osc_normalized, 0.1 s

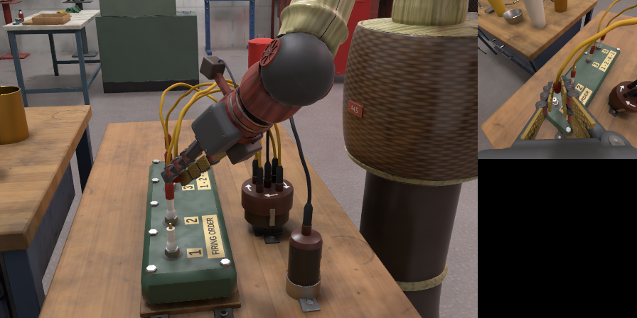R 682 264 218, 39 -64 -66, -87 -49 -4, 14. Base. Camera 803 908 512, -30 -87 -39, -95 32 0

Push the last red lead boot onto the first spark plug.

[0.027, 0.010, -0.078, -0.030, 0.014, 0.039, 1.00, 0.000, 0.000, 0.000]
